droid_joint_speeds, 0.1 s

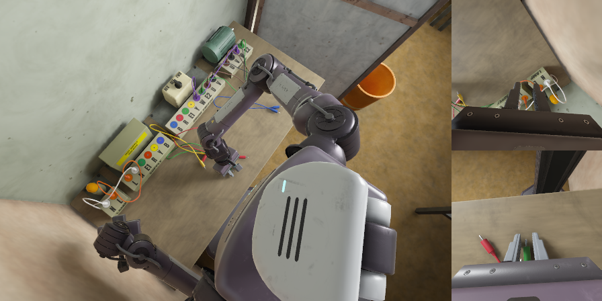R joints 55 30 -113 88 -62 -7 148, 221 -146 837, -44 -1 -90, 0 100 -1, 21. L joints -17 1 2 129 9 -100 -54, 387 249 1050, 21 0 -98, 68 71 15, 24. Torso joints 928. Base. Camera 173 60 1939, 11 -23 -97, -80 -59 5

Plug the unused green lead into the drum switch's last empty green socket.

[0.00, -0.01, 0.00, -0.02, -0.01, 0.01, 0.00, 1.00, 0.00, 0.00, 0.00, 0.00, 0.00, 0.00, 0.00, 0.78, 0.000, 0.000, 0.000, 0.00]
